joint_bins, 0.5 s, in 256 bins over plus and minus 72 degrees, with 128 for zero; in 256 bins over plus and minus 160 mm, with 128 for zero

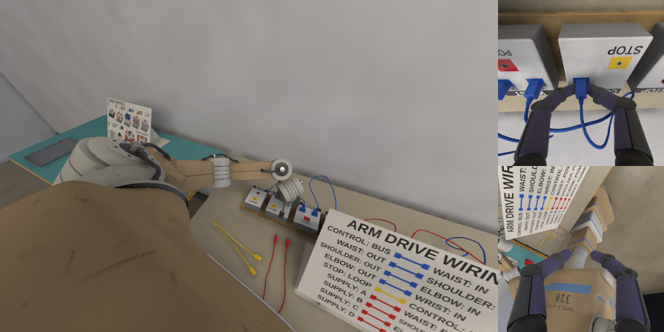R joints 144 47 -125 100 -84 58 -99, 315 -299 1280, -20 36 -91, -57 -80 -19, 28, tips 0 -23 146, 0 22 146. L joints 40 27 -51 79 -63 -65 41, 474 282 895, 39 20 -90, -44 90 0, 10, tips 0 14 145, 0 -13 146. Torso joints 652. Base. Head 50 44. Camera 69 62 1526, 46 56 -69, 77 -64 0

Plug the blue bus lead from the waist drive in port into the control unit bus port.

128 128 128 128 128 128 128 57 128 128 128 128 128 128 127 126 135 132 115 123 136 56 128 138 130 128 115 131 128 128 128 128 128 128
